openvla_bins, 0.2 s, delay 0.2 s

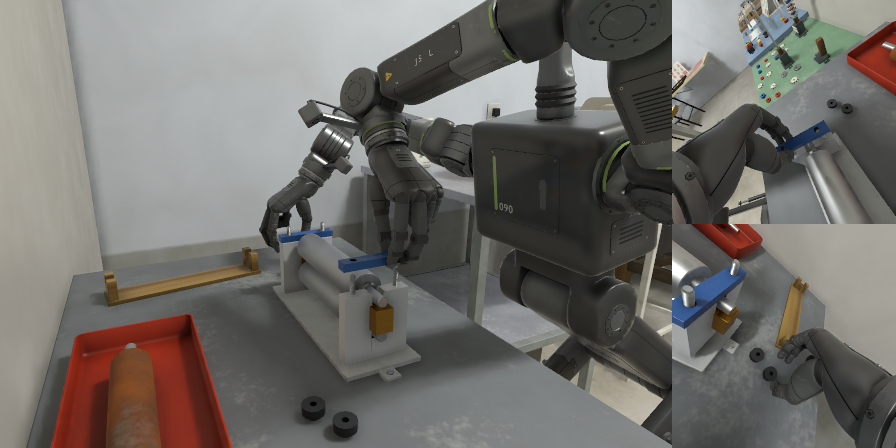R -98 40 921, 0 96 27, -92 11 -39, 37, tips 15 21 124, 23 73 126, 6 73 125, -10 40 66, -21 39 59. L 73 36 572, -4 97 24, -42 -23 88, 11, tips 14 -33 124, 23 -59 126, 5 -59 125, -10 -43 56, -22 -42 51. Base. Camera 340, 0 -96 -27

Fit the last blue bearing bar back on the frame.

128 128 128 128 128 128 98 128 128 128 128 128 128 128 128 128 128 128 128 128 128 128 128 131 128 126 125 131 0 128 128 128 128 128 128 128 128 128 128 128 128 128 128 128 128 128 128
